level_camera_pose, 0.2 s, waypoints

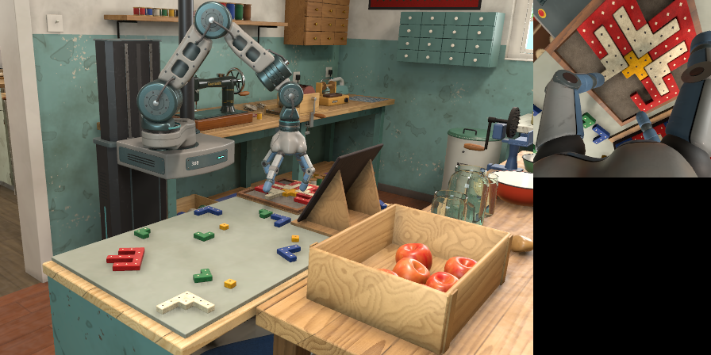R 74 435 1443, 1 100 0, 87 0 -49, 84, tips 0 -52 157, 123 0 138, 0 51 158, -123 0 138. Base. Camera 507, 1 28 96, 100 -3 0
R519609611501600500587500451084t500500500i500500500m500500500r500500500 B500500500

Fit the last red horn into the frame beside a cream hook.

R515611604500600499589500454084t500501500i501500499r499500499
